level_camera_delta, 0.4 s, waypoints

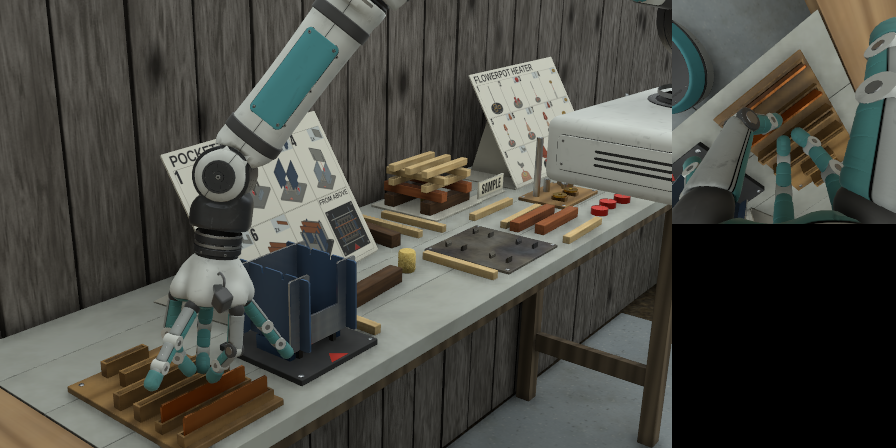R -172 526 980, -14 98 -15, -76 0 65, 18, tips 0 -17 147, 113 -37 129, 10 14 147, -11 14 147, -113 -37 129. Base. Camera 596, 0 32 95, 100 1 0

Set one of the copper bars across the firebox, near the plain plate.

R499521501500500500489t500505500i499500501m497496500r504496500l500500500 B500500500
